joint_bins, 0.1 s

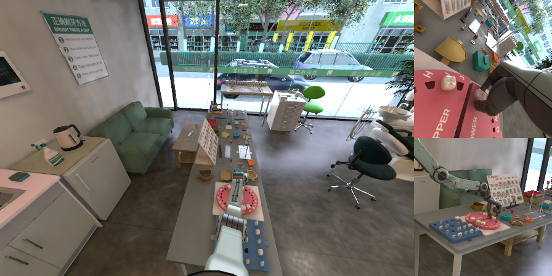R joints 13 37 43 -17 -44 7, 777 -195 28, -6 -20 -98, 96 -27 0, 16, tips 19 30 149, 21 78 150, 9 54 75, -14 51 68. Torso joints 819. Base. Head 5 36. Camera 117 7 939, 81 7 -59, 8 -100 0

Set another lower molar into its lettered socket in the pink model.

128 127 132 129 125 127 39 128 125 128 128 130 128 128 128 128 128 128 128 128 128 128 128 128 128
